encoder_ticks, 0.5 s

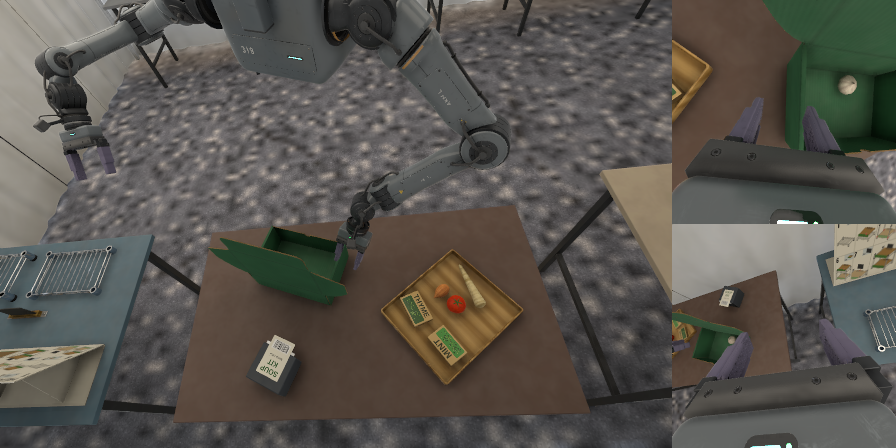R joints -26 65 34 110 -63 3 -110, 455 -454 489, 58 40 -71, 45 -89 -13, 94. L joints 8 54 -81 105 18 -41 -106, 294 221 144, 50 -12 -86, -1 -99 13, 57. Torso joints 750. Base. Camera 656 518 1107, -41 -34 -84, -44 89 -14
1748,2787,2430,3300,1335,2076,792,94,2143,2659,1127,3245,2253,1578,842,57,750,0,0,2048

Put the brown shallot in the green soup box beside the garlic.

1748,2787,2430,3301,1335,2076,792,94,2100,2789,1102,3190,2274,1772,829,54,750,0,0,2048
